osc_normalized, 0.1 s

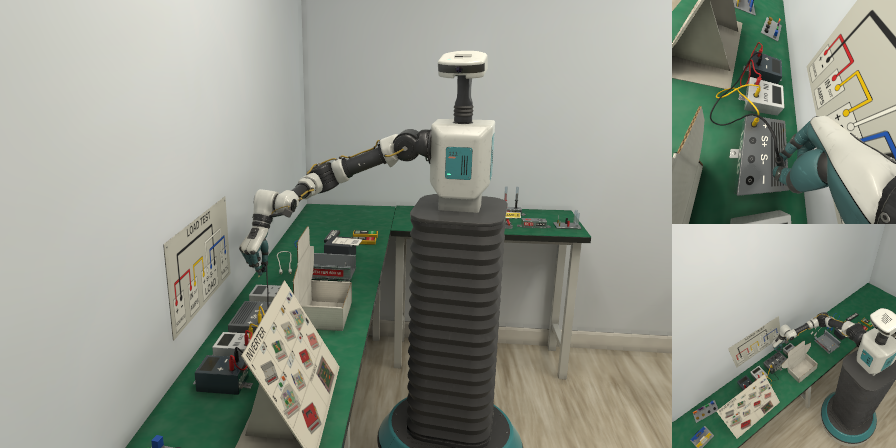R 422 -577 192, -10 14 -98, 94 -31 -14, 0, tips 14 36 125, 16 57 126, 6 45 63, -11 43 56, -22 42 51. Base. Camera 2124 216 920, -91 -29 -30, -30 95 -1

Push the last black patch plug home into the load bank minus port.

[-0.022, -0.004, -0.076, 0.132, -0.077, -0.033, 1.00, 0.000, 0.013, -0.007, 0.005, -0.007, -0.007, 0.000, 0.000, 0.000, 0.000, 0.000, 0.000, 0.000, 0.000, 0.000, 0.000, 0.000, 0.000]
